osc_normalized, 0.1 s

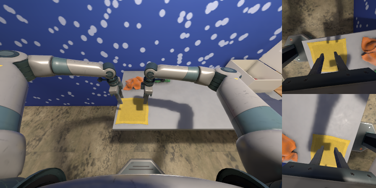R 566 -29 133, 0 10 -100, -100 0 0, 44. L 566 149 132, 0 -11 -99, 100 1 -1, 44. Base. Head 0 49. Camera 135 1 692, 66 0 -75, 0 -100 0

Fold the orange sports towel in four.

[-0.010, 0.012, -0.104, 0.005, 0.003, 0.007, 0.31, -0.011, 0.002, -0.103, 0.000, 0.000, 0.000, 0.31, 0.000, 0.000, 0.000, 0.000, 0.000]
